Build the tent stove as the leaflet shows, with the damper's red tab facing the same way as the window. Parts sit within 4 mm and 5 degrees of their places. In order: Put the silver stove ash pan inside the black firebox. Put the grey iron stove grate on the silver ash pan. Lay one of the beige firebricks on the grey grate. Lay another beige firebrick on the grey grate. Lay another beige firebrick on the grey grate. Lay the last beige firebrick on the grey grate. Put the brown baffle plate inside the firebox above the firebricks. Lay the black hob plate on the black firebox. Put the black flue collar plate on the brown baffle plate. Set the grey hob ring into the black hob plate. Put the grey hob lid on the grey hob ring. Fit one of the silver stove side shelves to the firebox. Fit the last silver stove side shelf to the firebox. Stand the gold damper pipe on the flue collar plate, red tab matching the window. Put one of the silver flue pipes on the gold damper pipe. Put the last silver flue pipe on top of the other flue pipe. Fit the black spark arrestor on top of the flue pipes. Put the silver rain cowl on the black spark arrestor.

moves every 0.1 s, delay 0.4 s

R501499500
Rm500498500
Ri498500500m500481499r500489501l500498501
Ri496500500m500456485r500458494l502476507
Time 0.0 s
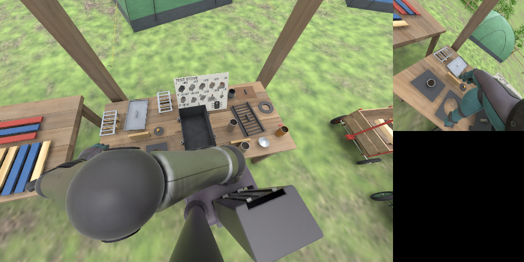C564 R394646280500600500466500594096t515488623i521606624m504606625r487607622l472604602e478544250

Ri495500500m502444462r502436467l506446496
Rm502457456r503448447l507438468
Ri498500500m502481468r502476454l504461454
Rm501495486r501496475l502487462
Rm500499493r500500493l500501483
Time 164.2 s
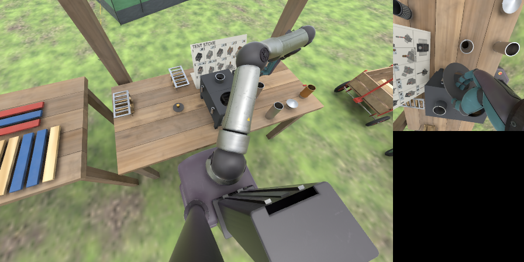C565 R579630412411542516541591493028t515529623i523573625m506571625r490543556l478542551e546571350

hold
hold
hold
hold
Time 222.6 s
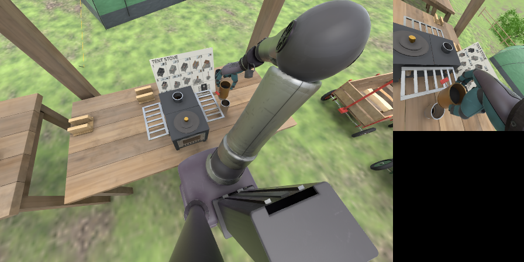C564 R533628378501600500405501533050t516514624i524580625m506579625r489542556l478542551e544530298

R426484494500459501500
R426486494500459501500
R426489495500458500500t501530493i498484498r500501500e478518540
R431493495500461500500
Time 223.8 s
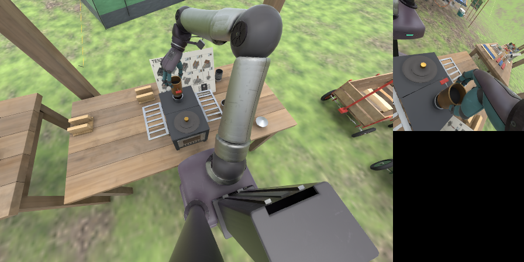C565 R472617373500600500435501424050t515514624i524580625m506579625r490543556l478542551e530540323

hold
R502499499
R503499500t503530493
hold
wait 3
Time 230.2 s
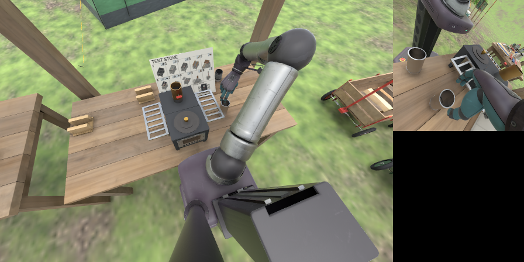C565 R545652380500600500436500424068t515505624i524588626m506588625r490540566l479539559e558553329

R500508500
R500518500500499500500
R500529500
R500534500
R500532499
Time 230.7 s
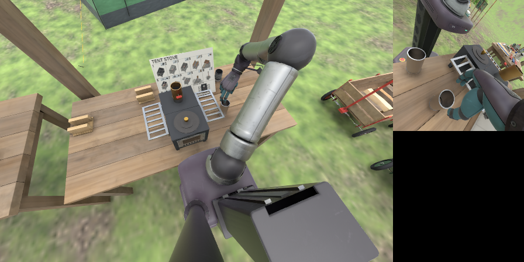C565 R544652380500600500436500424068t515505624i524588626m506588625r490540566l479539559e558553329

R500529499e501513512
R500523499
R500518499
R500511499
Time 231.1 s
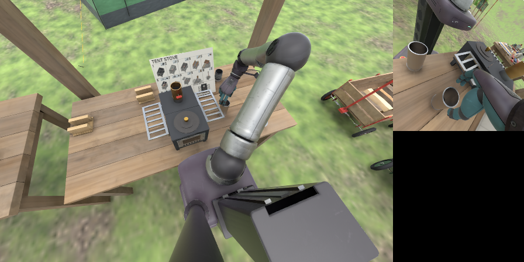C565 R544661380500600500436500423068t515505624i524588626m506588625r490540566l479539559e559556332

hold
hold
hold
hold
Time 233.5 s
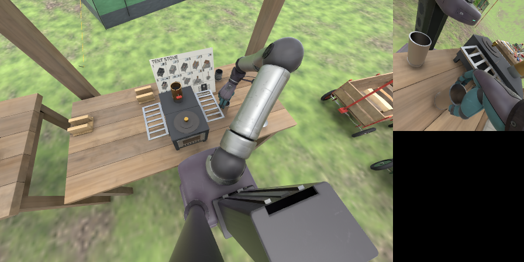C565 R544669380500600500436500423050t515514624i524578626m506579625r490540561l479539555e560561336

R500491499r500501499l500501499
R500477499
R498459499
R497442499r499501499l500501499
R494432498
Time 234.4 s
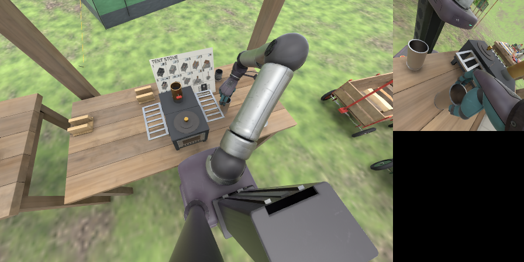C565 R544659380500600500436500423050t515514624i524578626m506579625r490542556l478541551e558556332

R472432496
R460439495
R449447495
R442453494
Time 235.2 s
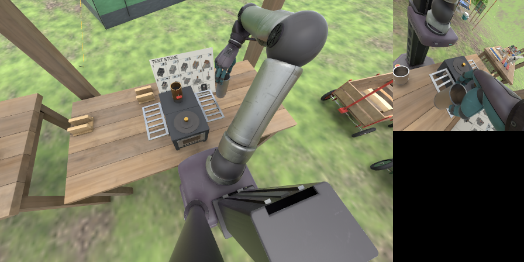C565 R528613378500600500436500423050t515514624i524578626m506579625r490542556l478542551e546539317

R436461493
R433468493
R430478493
R432488493
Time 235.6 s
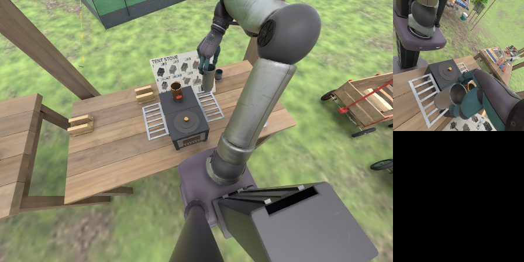C565 R510602377500600500436500423050t515514624i524578626m506579625r490542556l478542551e541537315

R440494494
R457496495
R475497497
hold
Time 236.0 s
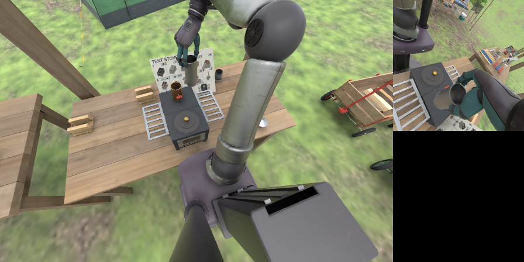C565 R489591375501600500436500423050t515514624i524578626m506579625r490542556l478542551e534536316

hold
hold
hold
hold
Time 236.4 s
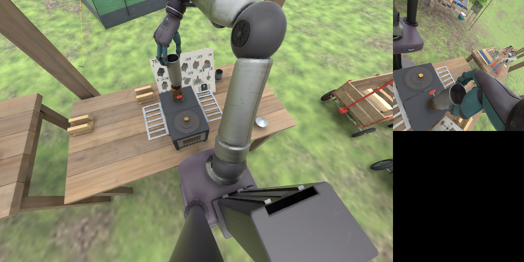C565 R473589373501600500436500423050t515514624i524578626m506579625r490542556l478542551e529538319

R501500499500501500500
R502500499
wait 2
R502499499
hold
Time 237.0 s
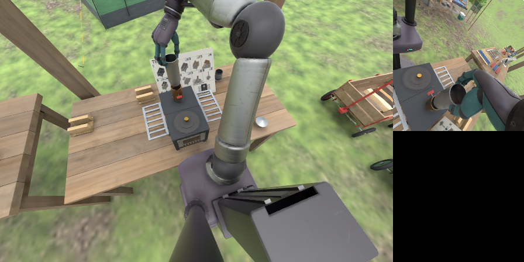C565 R472589373500600500436500423050t515514624i524578626m506579625r490542556l478542551e529538320

hold
R501501499500499501500
R501504500
R501509500
R502514500501500501500
R502514499
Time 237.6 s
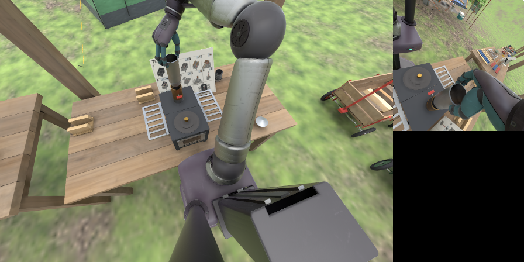C565 R472589373500600500436500424050t515514624i524578626m506579625r490542556l478542551e529538319

R501513499
R501511499
R501510499t501530494r500501500
R501507499
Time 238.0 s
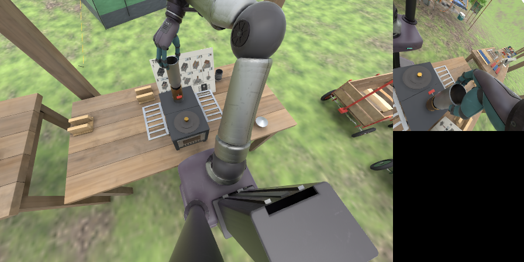C565 R472593373499600500436500423050t515514624i524578626m506579625r490542556l478542551e529538320

hold
hold
hold
R501502499
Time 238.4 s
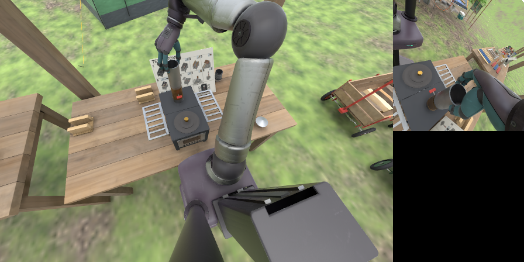C565 R472597373499600501436500423050t515513624i524578626m506579625r490543556l478542551e530538320

R501505499
R501507499
R501508499t502523496i499489498m500488497
Rt501508499i500496499m500496499
Rt500499500i500501500m500501500
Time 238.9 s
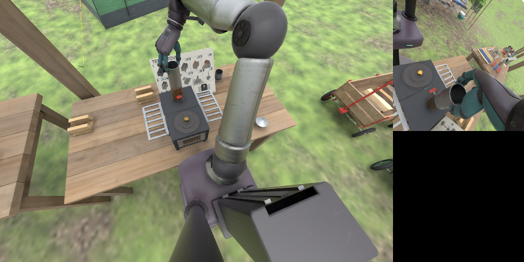C565 R472598373499600501436500423050t514513624i524578625m506578625r490543556l478542551e530538320

Rt500497500i500503500m500503500
Rt500495500i499505500m500505500
Rt500491500i499510500m500510500r500498504l501498504
Rt500494500i499507500m500507500r500499504l500499503
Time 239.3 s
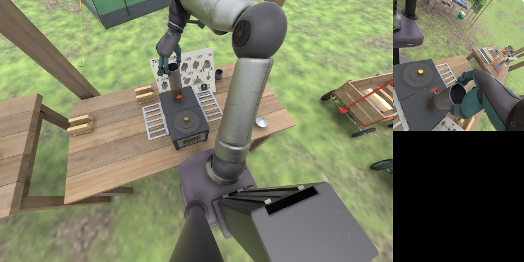C565 R472600373499600501436500423051t514513624i524578625m506579625r490543556l478542551e530538320

Rt501498500i500504500m500504500r500498507l501498506
Rr500500504
Rr500500504l500500503
Rt500501500r500500502l500500502
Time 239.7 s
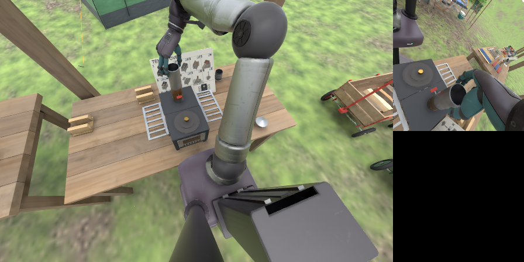C565 R472600373499600501436500423069t514504624i524588625m506588625r490541559l478540553e530538320

Rr500500502l500500502
R501497499
R501486499r500499501
R503475498r500499501
R516471492500503500500
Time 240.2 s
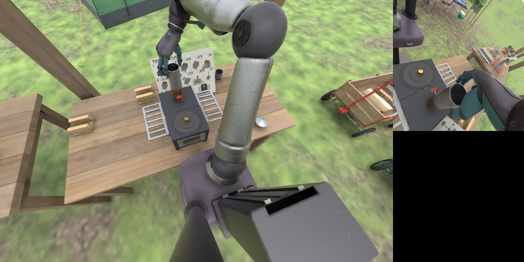C565 R472600373499600501436500423068t515505624i524588625m506588625r490541564l478540558e530538320

R532476486500505500500
R548491480499508500500
R556507477499509500500
R558522476499509500500
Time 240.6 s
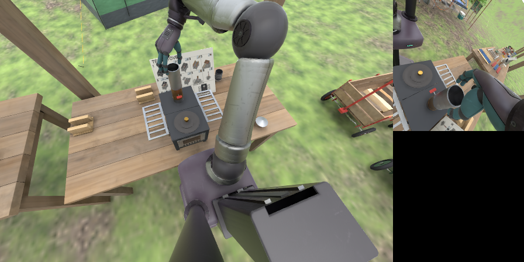C565 R473596373499600501436500423068t515505624i524588625m506588625r490540565l478540559e530538319

R557531477500509500500
R555536477500509499500
R554539477500509499500
R554540478500509499500
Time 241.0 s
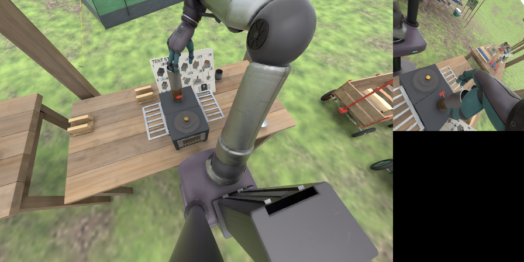C564 R489594366499600500429499430068t515505624i524588625m506588625r490540566l478540559e535531306

R554540478500508500500
R553540478500508500500
R553540477500508500500
R553540477500509499500
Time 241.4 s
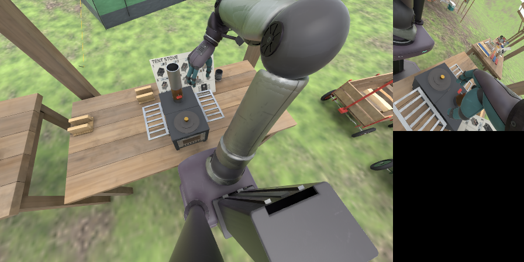C564 R507607360499600501422500437068t515505624i524588625m506588625r490540566l478540559e537529297

R553540477500509499500
R553541478500509499500
R553541478500508500500
R553541478500508500500
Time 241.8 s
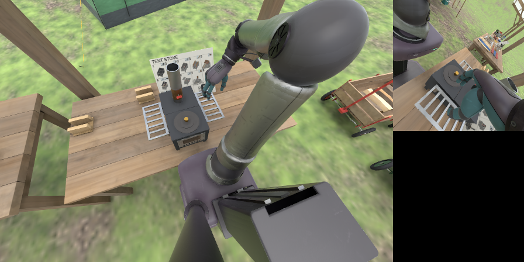C564 R522618354499600501417500444068t515505624i524588625m506588625r490540566l478540559e539528294

R553540478500508500500
R553540478499509499500
R552540478500509499500
R548537479500508499500
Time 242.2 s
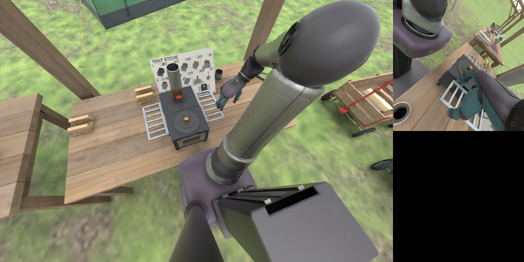C564 R539632348499600501412500452068t515505624i524588625m506588625r490540566l478540559e543529295

R541532482500507499500
R528521488
hold
R505504497
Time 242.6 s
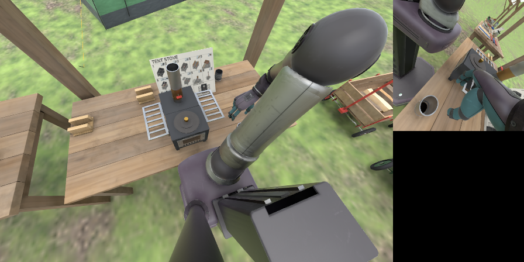C564 R556645341500600500408500461068t515505624i524588625m506588625r490540566l478540559e551532298

hold
hold
hold
hold
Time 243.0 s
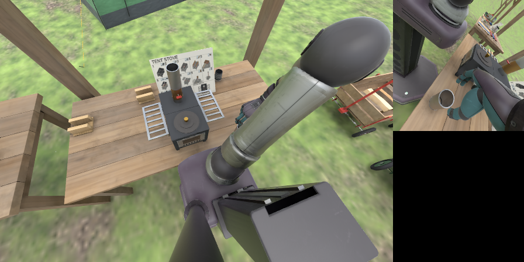C564 R565652338500600500406500466068t515505624i524588625m506588625r490540566l478540559e558535301

hold
R498499500
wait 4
R500509499
R500519499500500501500
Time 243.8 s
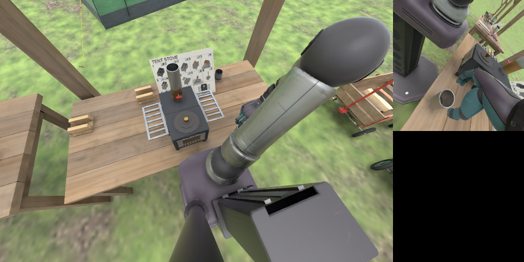C564 R565652338500600500406500466068t515505624i524588625m506588625r490540566l478540559e558535301

R500529499
R500534500e516516519
R500533500
R500529500
R500523499
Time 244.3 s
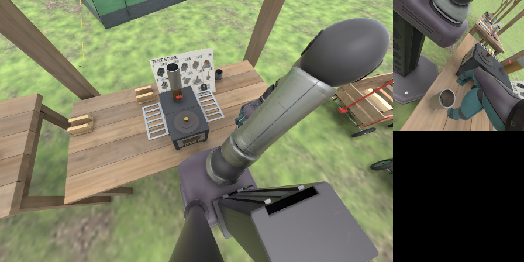C564 R565654338500600500406500466068t515505624i524588625m506588625r490540566l478540559e559536302

R500518499
R500511499
hold
hold
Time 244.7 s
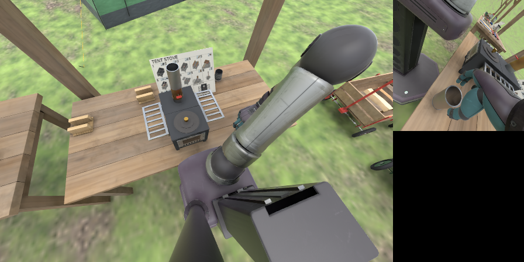C564 R565664338499600500406499466068t515505624i524588625m506588625r490540566l478540559e564541308

hold
R499500499
hold
Rt500505500i500495500m500495500
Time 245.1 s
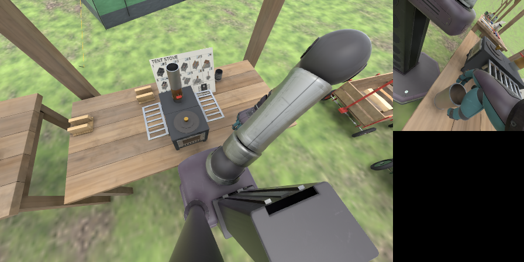C564 R565669338500600500406500466068t515505624i524588625m506588625r490540566l478540559e567544310

hold
Rt500505500i500495500m500495500
Rt500505500i500495500m500495500
Rt500504500i500495500m500495500
Rt500504500i500495500m500495500
Rt500499500i500499500m500499500
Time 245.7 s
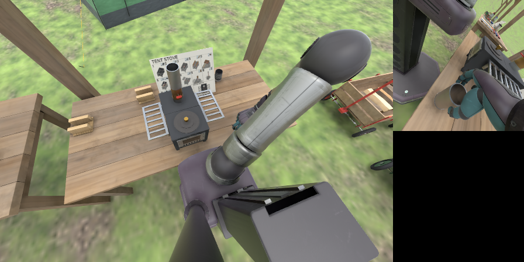C564 R565669338500600500406500466060t515509624i524584625m506584625r490540566l478540559e567544310

Rt500511499i499496500m500496499r500500499
Rt501523497i499491499m500491498r500500497l501500498
Rt502531494i499486498m500487497
Rr500500497l501501497
Rt502529493i499483497m499484496r500500497
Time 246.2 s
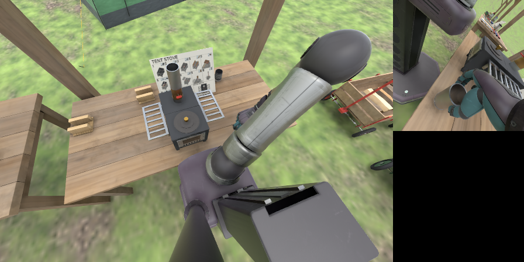C564 R565669338499600500406500466055t515511624i524580626m506580626r490540566l478540559e567544310

Rl501500498
Rr500500497l500500498
hold
Rm500485496r500501497l500500498
hold
Rr500501498l500501498
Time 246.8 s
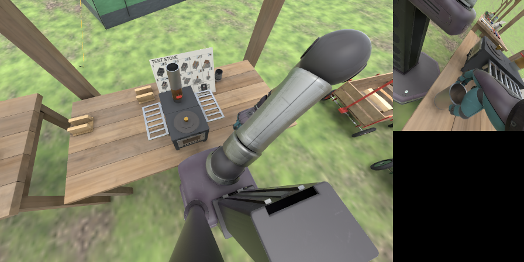C564 R565669338499600500406500466050t515514624i524579625m506579625r490540561l479540555e567544310

R500491500
R499478500
R496461501r500501499l500501499
R490445503
R484435505
R480431507r499501499
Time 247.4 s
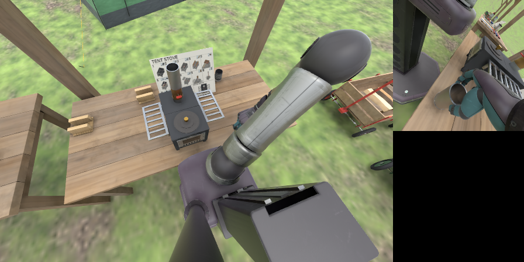C564 R565669337499600500406499466050t515514624i524579625m506579625r490541557l478541552e566543310

R477430508
R476430508
R473432509
R469434511
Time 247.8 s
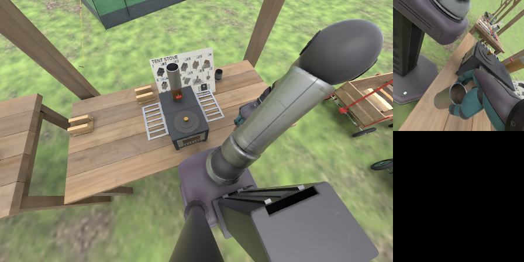C564 R562651339500600500406500466050t515514624i524579625m506579625r490542556l478542551e555534300

R463438514
R458442516t503530493r500501500
R453446518
R451448519
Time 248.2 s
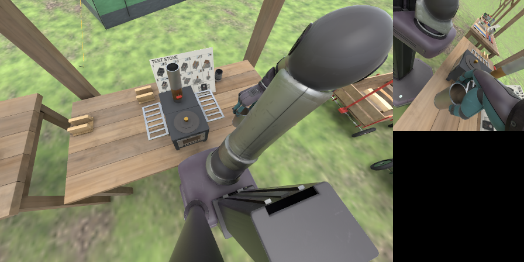C564 R555631341500600500406500466050t515514624i524579625m506579625r489543556l478542551e545529292

R449450520
R449450519
R449450519
R449450519
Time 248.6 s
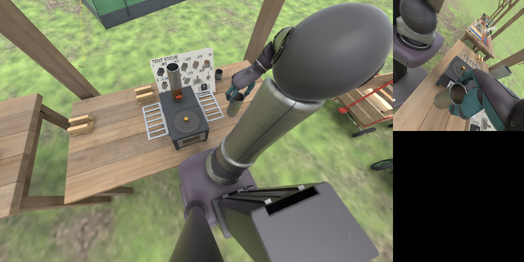C564 R542612346500600500406500466050t515514624i524579625m506579625r490543556l478542551e536526285

R449450520
R449450520
R450450520
R449450519
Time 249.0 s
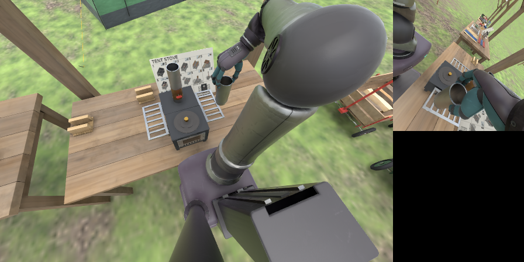C564 R526596353500600500406500466050t515514624i524579625m506579625r490543556l478542551e533525282

R449452520500500500500
R447454520
R444463522
R439475524
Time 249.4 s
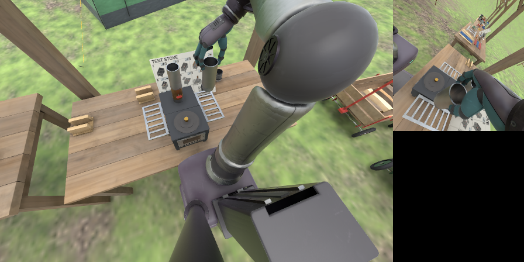C564 R509580359500600500406500466050t515514624i524579625m506579625r490543556l478542551e532526285

R440486523
R446493520
R460497514
R477498508
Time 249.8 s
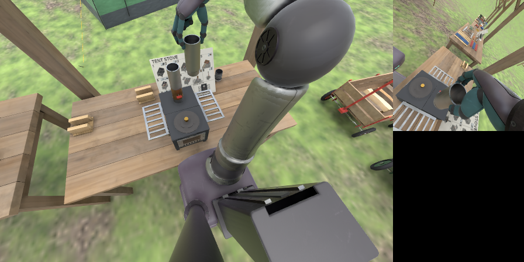C564 R492565366501600500406501465050t515514624i524579625m506579625r490543556l478542551e533527294

hold
R498499500
hold
hold
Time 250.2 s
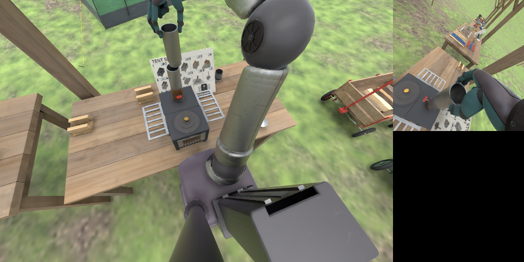C565 R474562372501600499406500465050t515514624i524579625m506579625r490543556l478542551e530531306

hold
hold
R502499499
R503499499
hold
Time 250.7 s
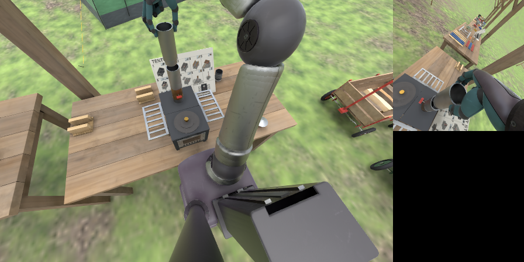C564 R471562373500600500406500466050t515514624i524579625m506579625r490543556l478542551e530532308

hold
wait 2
R502501499501500501500
R502504499
R502509499
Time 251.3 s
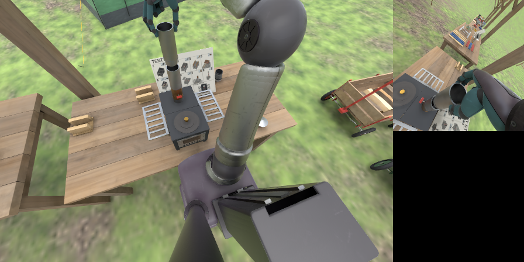C564 R472562373500600500406500466050t515514624i524579625m506579625r490543556l478542551e530532308

R502513499500501501500
R501514499
R501513499
R501512499
R502510499
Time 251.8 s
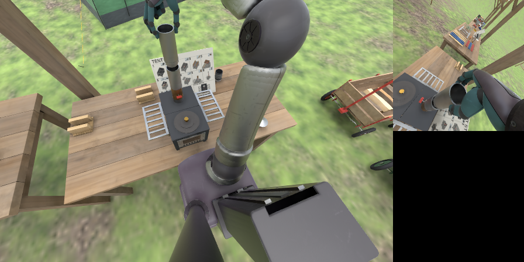C564 R472564373499600501406500466050t515514624i524579625m506579625r490543556l478542551e530531307

R502507499
R501503499
hold
hold
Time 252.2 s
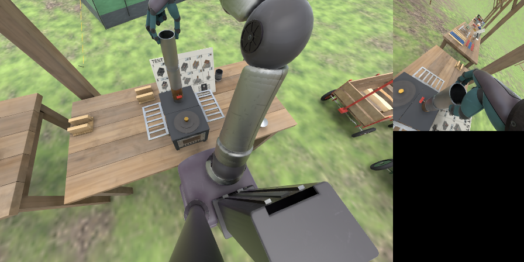C564 R472568373499600500406499466050t515514624i524579625m506579625r490543556l478542551e531531306

R501502499
R501505499
R501507499
R500508499t502523496i498488498m500489497
Rt500508499i499496499m500496499
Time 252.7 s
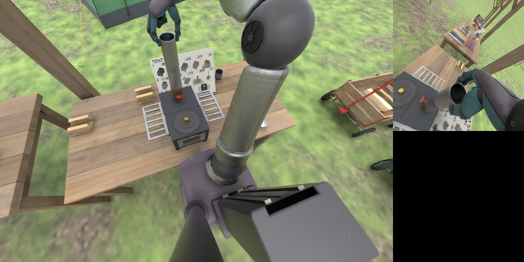C564 R472570373499600500406499466050t515514624i524579625m506579625r490543556l478542551e531531306

Rt500499500i500501500m500501500
Rt500497500i501503500m500503500
Rt500496500i501505500m500505500
Rt500491500i500510500m500510500r500498503l501498503
